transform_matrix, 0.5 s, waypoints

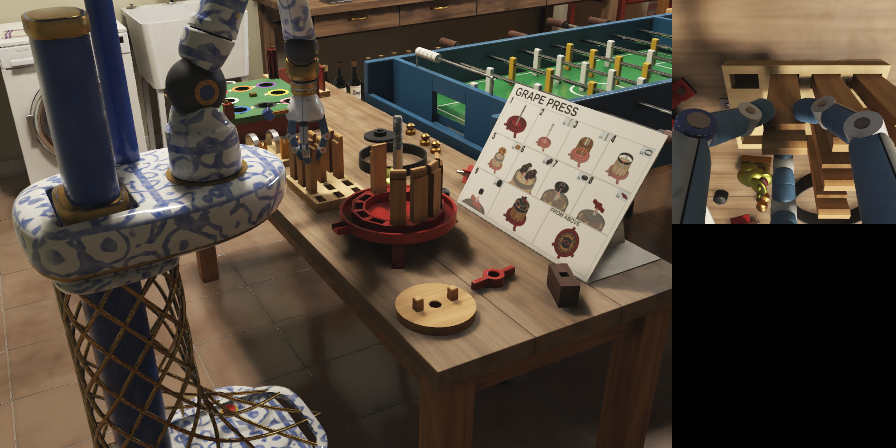R 346 137 119, 0 -1 -100, 55 84 -1, 20, tips 0 -17 146, 14 9 147, -18 10 149. Base. Camera -315 -1265 707, 41 79 -45, 88 -48 -4
matrix: -0.837 0.547 -0.005 0.346 0.547 0.837 -0.005 0.137 0.001 -0.007 -1.000 0.119; gripper: 0.020; thumb: 0.000 -0.017 0.146; index: 0.014 0.009 0.147; middle: -0.018 0.010 0.149
base: 0.000 0.000 0.000

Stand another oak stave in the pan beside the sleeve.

matrix: -0.852 0.524 -0.001 0.346 0.524 0.852 -0.005 0.123 -0.001 -0.005 -1.000 0.194; gripper: 0.005; thumb: 0.000 -0.015 0.145; index: 0.010 0.009 0.145; middle: -0.013 0.007 0.147
